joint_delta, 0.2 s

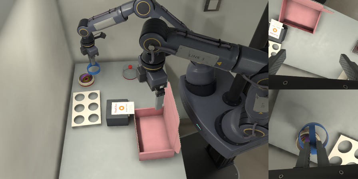R joints 27 45 -3 59 -17 67 -38, 537 -498 152, -1 0 -100, -26 97 1, 12. L joints -39 25 -6 63 -14 103 31, 437 63 475, 0 0 -100, 0 100 0, 110. Torso joints 582. Base. Camera 657 521 1085, -22 -61 -76, -94 35 -1

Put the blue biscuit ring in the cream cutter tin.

R494586503356504554493488 L500499500500500500500500 B500500500
